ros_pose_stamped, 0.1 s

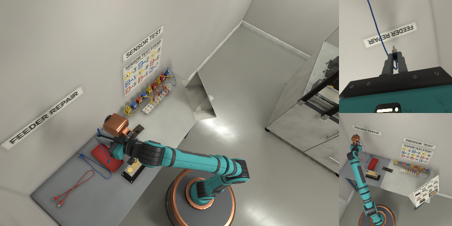R 631 398 588, 92 31 -23, -29 95 11, 12. Camera 302 538 1339, 22 -48 -85, -77 -62 15
pose: {position: {x: 0.6306, y: 0.3976, z: 0.5881}, orientation: {x: -0.080, y: 0.780, z: 0.136, w: 0.606}}
gripper: {position: 0.0123}

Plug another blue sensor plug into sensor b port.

pose: {position: {x: 0.6189, y: 0.3188, z: 0.6105}, orientation: {x: -0.030, y: 0.746, z: 0.130, w: 0.653}}
gripper: {position: 0.0000}
